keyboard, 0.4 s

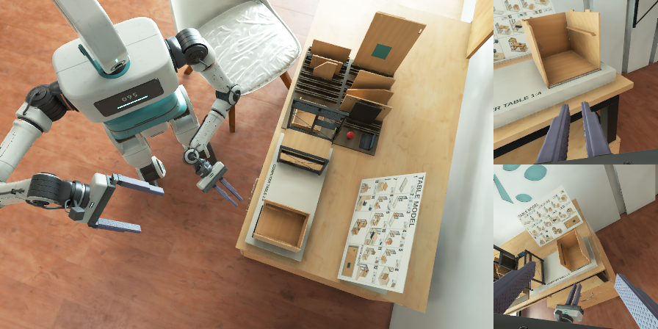R -282 980 191, 75 66 -7, -54 55 -64, 128. L -52 1441 318, 70 41 -59, -65 0 -76, 19. Base. Camera 1482, -1 95 31, 100 1 0

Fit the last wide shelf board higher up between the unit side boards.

L> d8 w32 k15 q8 j26
